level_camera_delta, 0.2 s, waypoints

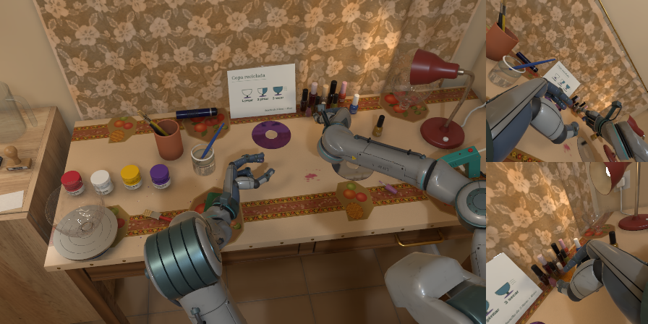R 216 814 877, -44 50 74, 86 2 50, 5, tips 15 31 122, 16 64 122, 6 36 87, -8 31 78, -18 32 70. L 39 770 647, 89 1 46, 46 -1 -89, 35, tips 15 -23 122, 24 -72 123, 6 -72 123, -9 -32 78, -18 -32 70. Camera 1654, -1 76 65, 100 2 0

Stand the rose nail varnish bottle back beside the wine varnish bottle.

R516476460493500495499t500500500m500500500r500500500l500500500 L500500500500500500501t500501500m500500500r500501499l501500500
